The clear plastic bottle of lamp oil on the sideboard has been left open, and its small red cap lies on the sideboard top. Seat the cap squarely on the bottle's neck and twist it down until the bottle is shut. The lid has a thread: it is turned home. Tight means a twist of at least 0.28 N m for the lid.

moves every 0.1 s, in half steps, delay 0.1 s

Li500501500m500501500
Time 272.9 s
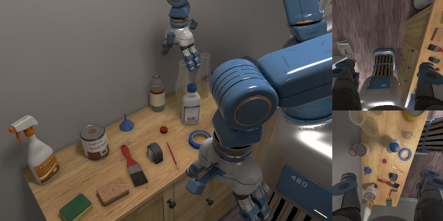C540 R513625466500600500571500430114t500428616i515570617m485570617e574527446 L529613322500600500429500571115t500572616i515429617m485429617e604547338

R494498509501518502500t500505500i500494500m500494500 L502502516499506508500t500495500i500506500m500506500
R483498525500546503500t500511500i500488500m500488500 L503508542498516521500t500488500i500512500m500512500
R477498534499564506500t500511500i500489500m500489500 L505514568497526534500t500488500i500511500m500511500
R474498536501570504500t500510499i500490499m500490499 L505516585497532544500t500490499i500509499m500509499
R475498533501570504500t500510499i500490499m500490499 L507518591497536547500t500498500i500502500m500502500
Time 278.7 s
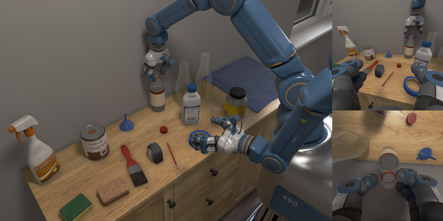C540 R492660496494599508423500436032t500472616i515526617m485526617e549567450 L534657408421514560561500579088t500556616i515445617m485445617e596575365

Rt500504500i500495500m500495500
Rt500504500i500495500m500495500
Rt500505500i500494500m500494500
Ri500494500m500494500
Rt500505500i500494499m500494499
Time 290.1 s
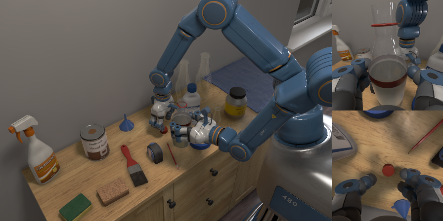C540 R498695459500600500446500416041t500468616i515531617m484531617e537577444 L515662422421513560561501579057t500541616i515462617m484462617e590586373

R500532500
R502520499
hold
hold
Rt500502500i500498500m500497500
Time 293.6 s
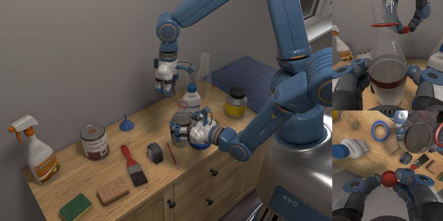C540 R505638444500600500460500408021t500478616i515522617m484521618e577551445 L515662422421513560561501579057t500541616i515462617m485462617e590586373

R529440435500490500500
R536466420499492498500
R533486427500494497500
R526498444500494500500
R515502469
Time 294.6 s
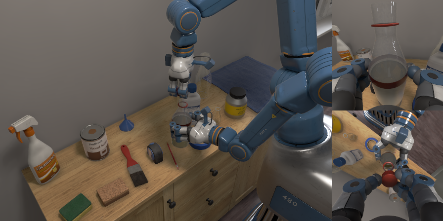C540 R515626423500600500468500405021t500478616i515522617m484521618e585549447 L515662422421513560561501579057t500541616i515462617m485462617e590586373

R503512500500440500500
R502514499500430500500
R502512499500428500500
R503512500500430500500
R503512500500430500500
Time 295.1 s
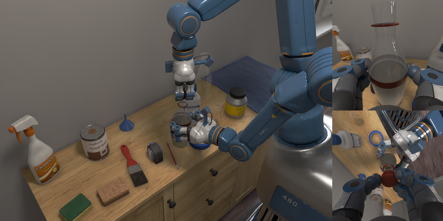C540 R515629423500600500518500402020t500478616i515522617m484521618e584550448 L515662422421513560561501579057t500541616i515462617m485462617e590586373

R500512500500430500500
R500512500498436501500
R500508500498460501500
hold
hold
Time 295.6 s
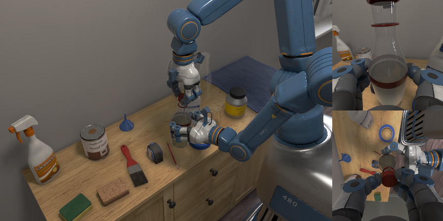C540 R515633423500600500569500428020t500478616i515522617m484521618e583550448 L515662422421513560561501579057t500541616i515462617m485462617e590586373

hold
R502500499500498500500
R502502499500488500500
R500504500500474500500
R500504500500458500500
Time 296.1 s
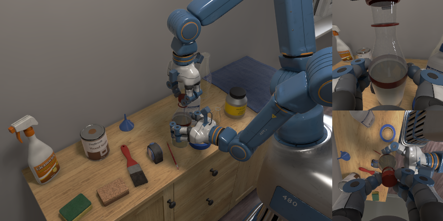C540 R515633423500600500573500431020t500478616i515522617m484521618e582550448 L515662422421513560561501579057t500541616i515462617m485462617e590586373

R499502498500444500500
R499502498501440502500
R502504499501440502500
R502504499500444500500
R502504499500452500500
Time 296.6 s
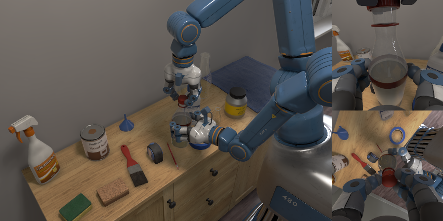C540 R515634422500600500598500481020t500478616i515522617m484521618e582550448 L515662422421513560561501579057t500541616i515462617m485462617e590586373

R500502500500472500500
hold
hold
R502500499500500500500
hold
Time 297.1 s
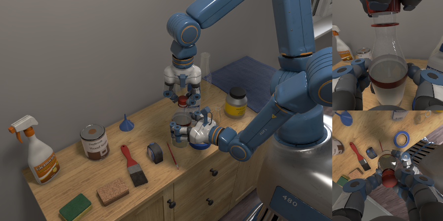C540 R515635422500600500600500498020t500478616i515522617m484521618e581550448 L515662422421513560561501579057t500541616i515462617m485462617e590586373

R502502499
R501506502
R501508502
R500506500500502500500
R500504500500518500500
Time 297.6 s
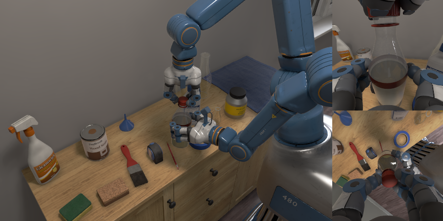C540 R515636422500600500600500498020t500478616i515522617m484521618e581550448 L515662422421514560561501579057t500541616i515462617m485462617e590586373

R501502502500542500500
R501502502500570500500 Li502511497m503512496
R502502503500592500500
R504502502500600500500
R504502502500602500500
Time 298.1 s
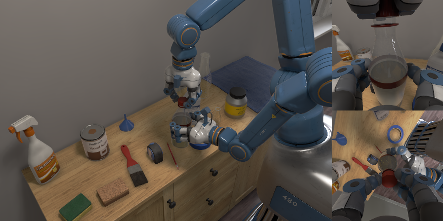C540 R515636423500600500582500442020t500478616i515522617m484521618e581550447 L515662422421513560561501579057t500541616i515462617m484462617e590586373

R504504502500604500500
R503504500500602500500
R503502500500602500500
R503502500500604500500
R503502500500604500500
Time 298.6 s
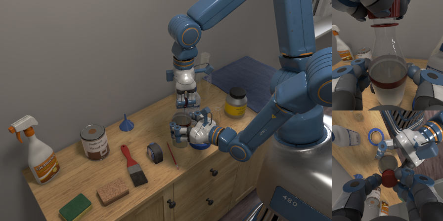C540 R515636423500600500498500400020t500478616i515522617m484521617e582550447 L515662422421513560561501579057t500541616i515462617m484462617e590586373

R504502499499602498500
R504502499499602498500
R504504499500604500500
R502504499500604500500
R502502499502604499500
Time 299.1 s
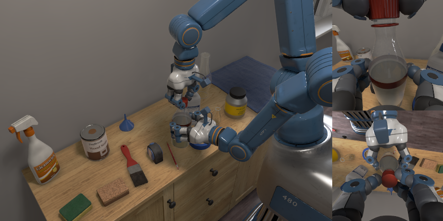C540 R516637423500600500416500446020t500478616i515522617m484521617e583549446 L515662422421513560561501579057t500541616i515462617m484462617e590586373

R503502498502604499500
R503502498500602500500
R500502497500602500500
R500504497500604500500
R500504497500604500500
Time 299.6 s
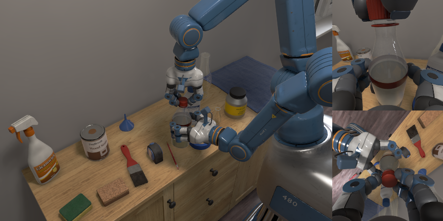C540 R516637422500600500409500540020t500478616i515522616m484521617e582549445 L515662422421513560561501579057t500541616i515462617m485462617e590586373

R500502500500602500500
R500502500499602498500
R499504498499604498500
R499504498500604500500
R499502498500596500500
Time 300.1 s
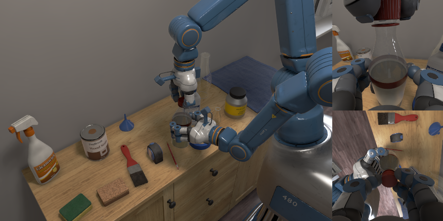C540 R516637422500600500483500599020t500478616i515521616m484521617e582549444 L515662422421513560561502579057t500541616i515462617m485462617e590586373

R500502500500560500500
hold
hold
hold
Rt500502499i498499500m500497499
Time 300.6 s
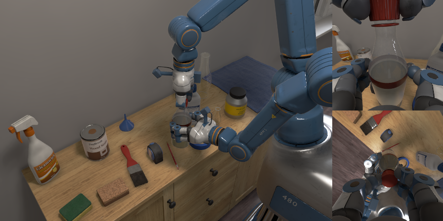C540 R515637422500600500518500598020t500478616i517521616m486521618e582549444 L515662422421513560561501579057t500541616i515462617m485462617e590586373

R500500500500500500500t500501500i499500500m500499500
R498500501500486500500t500499500i500501500m500501500
R496502501500470500500t500498500i500502500m500502500
R497504500500456500500t500497500i500503500m500502500
R499504498500446500500t500497500i500503500m500503500
